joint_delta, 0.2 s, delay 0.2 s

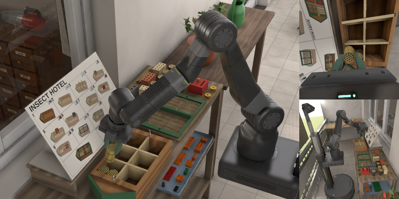R joints -47 39 85 -14 48 -32, 509 331 995, 24 -1 -97, -97 3 -24, 36. Torso joints 492. Base. Camera -94 1282 1995, 35 -74 -58, -90 -43 0

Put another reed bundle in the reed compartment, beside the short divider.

R499503502499496503496 B500500500
